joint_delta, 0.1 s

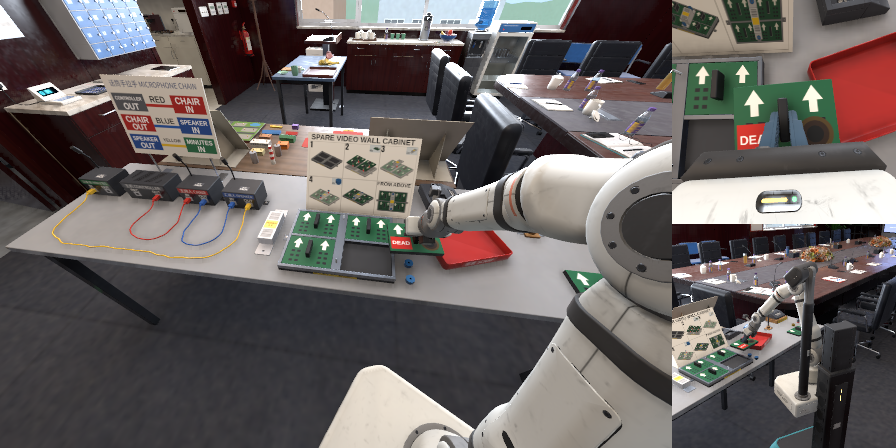R joints -29 13 125 3 10 -4, 517 253 908, 47 26 -84, 50 -87 0, 13. Torso joints 395. Base. Camera -9 196 1428, 58 39 -71, 56 -83 0

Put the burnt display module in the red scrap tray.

R570520469701523234487 B500500500
